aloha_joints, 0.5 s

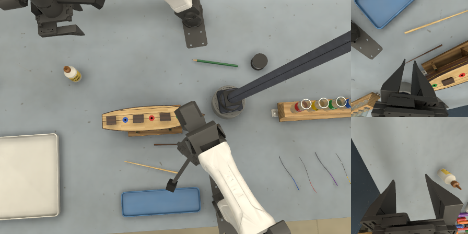R joints 0 27 72 83 88 2, 398 -293 119, -4 3 -100, 4 100 3, 75. L joints 72 -17 129 67 91 -69, 155 142 77, 1 -1 -100, 63 -78 1, 21. Camera 184 149 1002, -2 -13 -99, -99 16 -1
[1.264, -0.292, 2.247, 1.178, 1.580, -1.199, 0.28, 0.000, 0.470, 1.259, 1.450, 1.541, 0.037, 1.00]

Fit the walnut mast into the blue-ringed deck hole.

[1.514, -0.298, 2.324, 1.115, 1.585, -1.508, 0.28, 0.000, 0.470, 1.259, 1.450, 1.541, 0.037, 1.00]
